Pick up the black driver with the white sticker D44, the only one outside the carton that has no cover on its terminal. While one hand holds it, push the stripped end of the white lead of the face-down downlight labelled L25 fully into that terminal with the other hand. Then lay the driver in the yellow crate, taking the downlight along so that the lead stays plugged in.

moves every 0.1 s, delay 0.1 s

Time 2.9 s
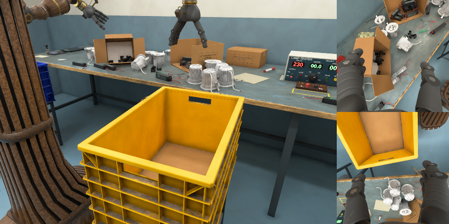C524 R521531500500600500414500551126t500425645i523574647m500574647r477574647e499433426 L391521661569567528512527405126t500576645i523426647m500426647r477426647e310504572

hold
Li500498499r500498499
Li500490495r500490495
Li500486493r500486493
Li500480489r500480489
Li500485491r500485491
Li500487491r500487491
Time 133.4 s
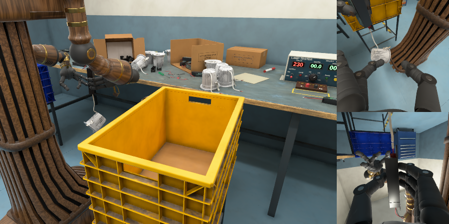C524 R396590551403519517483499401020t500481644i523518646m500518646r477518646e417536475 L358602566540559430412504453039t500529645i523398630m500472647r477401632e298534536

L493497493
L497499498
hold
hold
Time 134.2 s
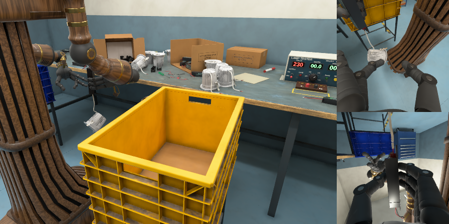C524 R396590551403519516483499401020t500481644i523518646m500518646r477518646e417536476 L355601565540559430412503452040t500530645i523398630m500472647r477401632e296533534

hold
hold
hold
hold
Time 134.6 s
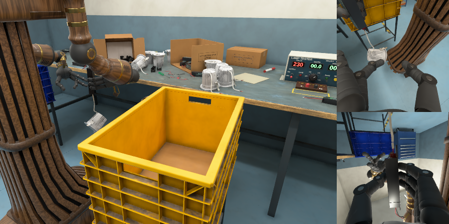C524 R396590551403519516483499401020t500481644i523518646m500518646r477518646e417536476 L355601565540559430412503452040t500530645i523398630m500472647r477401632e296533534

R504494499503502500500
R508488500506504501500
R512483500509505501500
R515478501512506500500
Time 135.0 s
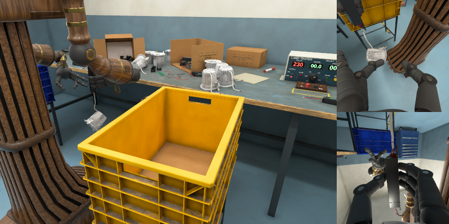C524 R398586551404518521479505402020t500481644i523518646m500518646r477518646e417536473 L356601565540559430412503452040t500530645i523398630m500472647r477401632e296533534

R518473502514508499500 L500500500
R521469504515510499500
R525466504516511498500
R528464504517512497500
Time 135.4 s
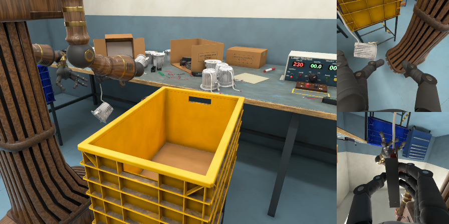C524 R409572553409513539466530411020t500481644i523518646m500518646r477518646e420536461 L356601565540559430412503452040t500530645i523398630m500472647r477401632e296534535

R530461503518513495500
R532459503517514494500
R532457502516515493500 L499499499
R533456503515516493500
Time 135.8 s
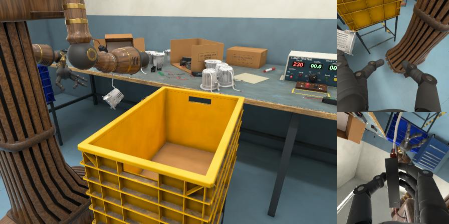C524 R423554555421510560454554430020t500481644i523518646m500518646r477518646e427533446 L355601564540559430412503452040t500530645i523398630m500472647r477401632e296533534

R536456504514518492500
R538457505513520491500
R539459504511521490500
R540460502509523489500
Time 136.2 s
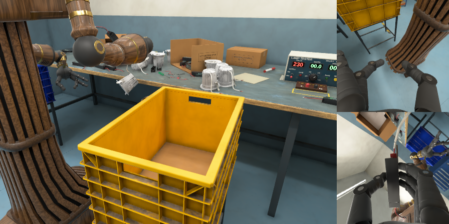C524 R438537557439507579447571453020t500481644i523518646m500518646r477518646e436528435 L356601565540559430412502452040t500530645i523398630m500472647r477401632e296534535

R542462500507525488500
R543466498506526488500
R543471495505527488500
R542475493504527489500
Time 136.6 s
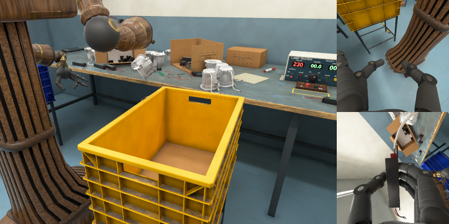C524 R460520556478507597450585482020t500481644i523518646m500518646r477518646e457509415 L356601565540559430412502452040t500530645i523398630m500472647r477401632e296533535

R531481493503521492500
R516489496503512496500
R509495497502507498500 L500500500
R508499497500506499500
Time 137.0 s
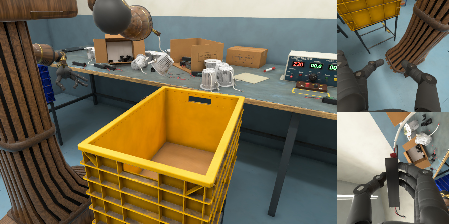C524 R469514554499505600453588495020t500481644i523518646m500518646r477518646e463501411 L355601564540559430412502452040t500530645i523398630m500472647r477401632e296533534

R507501497499505499500
R507499497500505499500
R506495497502505498500e502496498
R506493497503504498500
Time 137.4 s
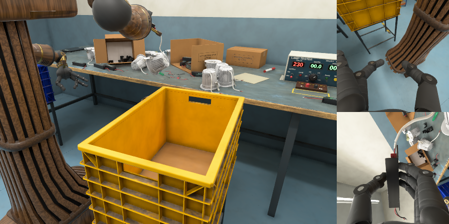C524 R473514553507505600454589498020t500481644i523519646m500518646r477518646e464499410 L356601565540559430412503452040t500530645i523398630m500472647r477401632e296533535

R506494497503504499500
R506496496501505499500
R506496496501505499500
R506496497501504499500
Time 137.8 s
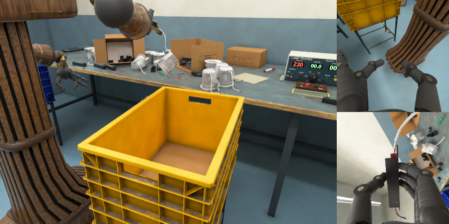C524 R476512551514503599455589504020t500481644i523519646m500518646r477518646e465496409 L356601565540559430412502452040t500530645i523398630m500472647r477401632e296533534

R506496497501504499500
R506496497501505498500
R506495497501505498500
R506495497501505499500
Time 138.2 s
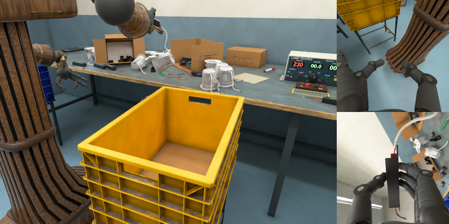C524 R479510550521502598457590508020t500481644i523519646m500518646r477518646e466495408 L356601565540559430412502452040t500530645i523398630m500472647r477401632e296534534

R508496496501506499500
R522492486502515497500
R538486475504525495500
R545485466505529494500
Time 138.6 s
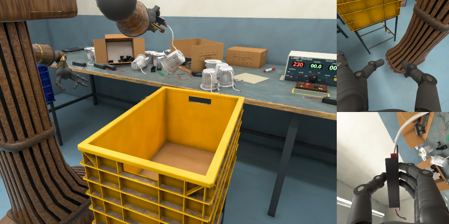C524 R490507544542497591463591520020t500481644i523519646m500518646r477518646e469490407 L356601565540559430412502452040t500530645i523398630m500472647r477401632e296533535

R546487461505531494500
R542490457505531495500
R537493455504530496500
R531496454503528497500
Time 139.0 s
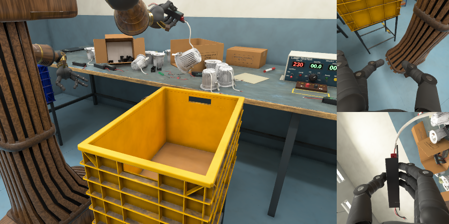C524 R509503525577489563482591538020t500481644i523519646m500518646r477518646e471486406 L356601565540559430412502452040t500530645i523398630m500472647r477401632e296534535

R526500454503527498500
R521505455502525499500
R517510457501523500500
R514516459501521501500
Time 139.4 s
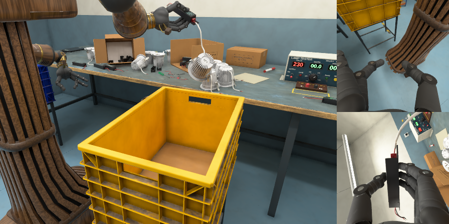C524 R519505504594487531498590544020t500481644i523519646m500518646r477518646e466489404 L356601565540559430412503452040t500530645i523398630m500472647r477401632e296533534

R512522461500518501500
R511529464500515503500
R510535467501513504500
R508541470501511505500
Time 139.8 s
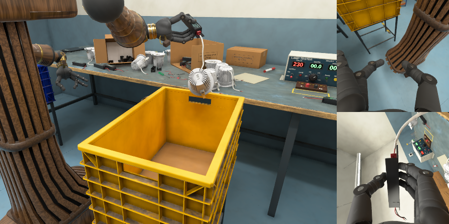C524 R524518488599491508505589545020t500481644i523519646m500518646r477518646e457495403 L356601565540559430412503452040t500530645i523398630m500472647r477401632e296533534

R507545473501508507500
R506548477502506508500
R506551479502504509500
R506553482503502510500
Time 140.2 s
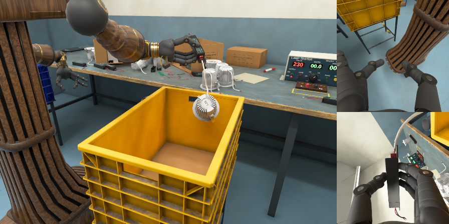C524 R527541477600502498499588547020t500481644i523519646m500518646r477518646e447502403 L356601565540559430412503452040t500530645i523398630m500472647r477401632e296534534

R505554483503501510500
R506553485503500510500
R507552486504500511500
R507551487505499511500
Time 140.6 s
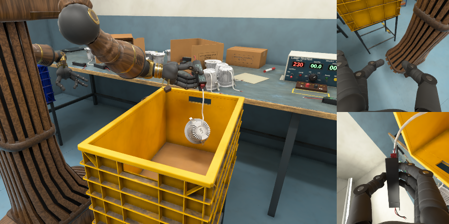C524 R530565470598518497486584553020t500481644i523519646m500518646r477518646e442508406 L356601565540559430412503452040t500530645i523398630m500472647r477401632e296533534

R508548488505498510500
R508543489505499510500
R508539491505499511500
R507534492505499510500
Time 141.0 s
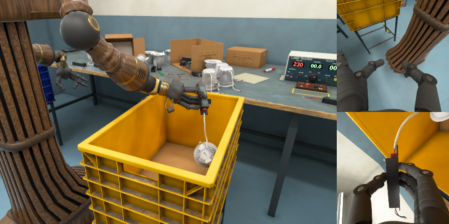C524 R534586465595533502473576559020t500481644i523519646m500518646r477518646e442512410 L356601565540559430412503452040t500530645i523398630m500472647r477401632e296533534

R507529493505499509500
R506523493505499507500
R506517494504499506500
R504509498502499504500
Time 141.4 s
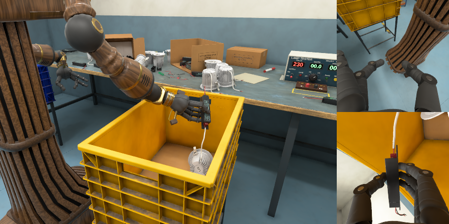C524 R536597462591541505465568564020t500481644i523518646m500518646r477518646e443513412 L356601564540559430412503452040t500530645i523398630m500472647r477401632e296533535

R501503501
hold
hold
hold
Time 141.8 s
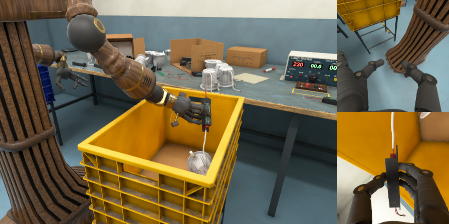C524 R537598462590544506463567565020t500481644i523518646m500518646r477518646e444513412 L356601565540559430412503452040t500530645i523398630m500472647r477401632e296533535

R500499499
R500499498
R501499498
hold
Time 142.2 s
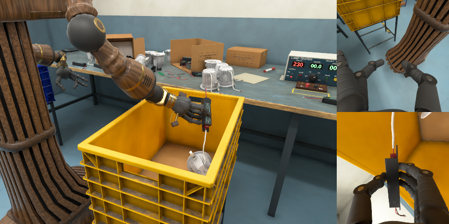C524 R537598462590544506463567565020t500481644i523518646m500518646r477518646e444513412 L356601565540559430412502452040t500530645i523398630m500472647r477401632e296533535

hold
hold
R500500498497497499500
R500500496494494497500
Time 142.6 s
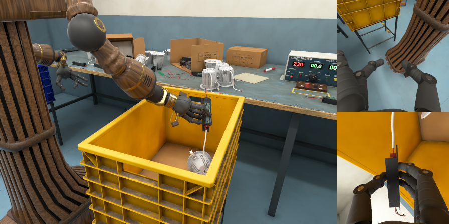C524 R537598461590543507462568563020t500481644i523518646m500518646r477518646e444512412 L356601565540559430412503452040t500530645i523398630m500472647r477401632e296533535

R499502494491491496500
R496505493487488495500
R493508491483484494500
R491511490480481494500
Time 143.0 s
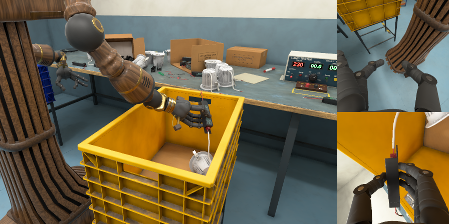C524 R536601458591539516458581540020t500481644i523518646m500518646r477518646e443512411 L356601565540559430412503452040t500530645i523398630m500472647r477401632e296533534

R489514489479480495500
R486516488478480496500
R483518487478480496500
R481519486479480497500
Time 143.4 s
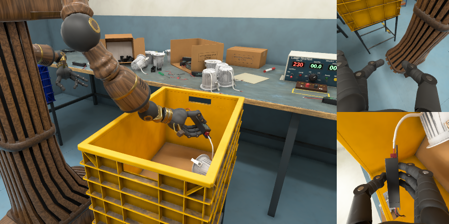C524 R530608454586541530458591497020t500481644i523518646m500518646r477518646e440512410 L355601564540559430412502452040t500530645i523398630m500472647r477401632e296533534

R481519485479480498500
R482520484478481498500
R482520483478481498500
R482519482479481499500
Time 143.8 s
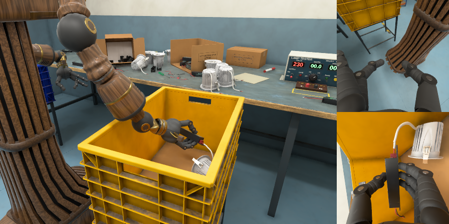C524 R521617447577550540468584456020t500481644i523518646m500518646r477518646e439512410 L356601565540559430412502452040t500530645i523398630m500472647r477401632e296534535

R481518481479480499500
R482517480479480498500
R484516480479479498500 L499500499
R486515481479478498500
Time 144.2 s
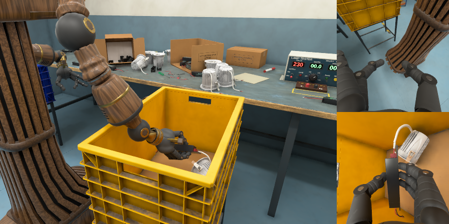C524 R513626438565562543488565425020t500481644i523518646m500518646r477518646e439512409 L356601564540559430412503452040t500530645i523398630m500472647r477401632e296534534

R488513481480478497500
R490511482481478497500
R493508484483477497500
R495506486484475497500
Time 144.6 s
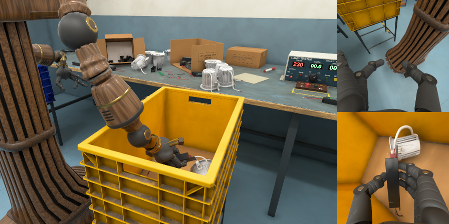C524 R508631430553573544520540411020t500481644i523518646m500518646r477518646e441511409 L356601564540559430412503452040t500530645i523398630m500472647r477401632e296533534

R497505488484475496500
R500503490485475496500
R502502491487474497500
R502501491487473498500
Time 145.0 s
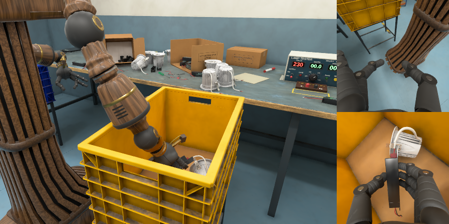C524 R507633425539580545556518419020t500481644i523518646m500518646r477518646e445511411 L355601564540559430412503452040t500530645i523398630m500472647r477401632e296533534

R503499492488473499500
R504498491488473499500
R505496490488472500500
R506495489489472501500
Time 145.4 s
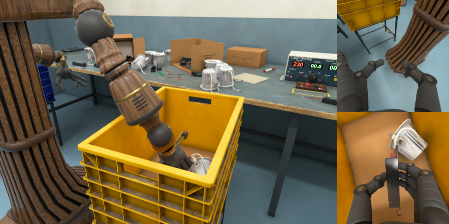C524 R509633421522588542585504448020t500481644i523518646m500518646r477518646e452509413 L356601564540559430412503452040t500530645i523398630m500472647r477401632e296533534

R508494486488473502500
R508493483488474503500
R507491482489477504500
R506491483490481504500i500482494r500482492
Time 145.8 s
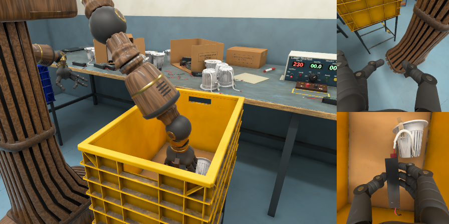C524 R511630414503595531599502484020t500481644i523518646m500518646r477518646e460508416 L356601564540559430412503452040t500530645i523398630m500472647r477401632e296533534

R505493486492487503500
R504495491495492502500
R501497495497496501500
hold
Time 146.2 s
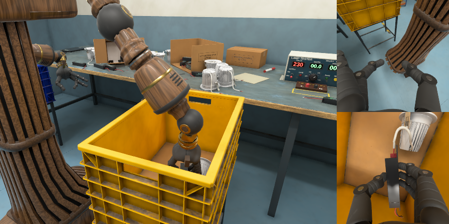C524 R513628409496597523600505498020t500481644i523518647m500518646r477518646e463506417 L356601564540559430412503452040t500530645i523398630m500472647r477401632e296533534

hold
R500500500 L500499500
hold
R500499501
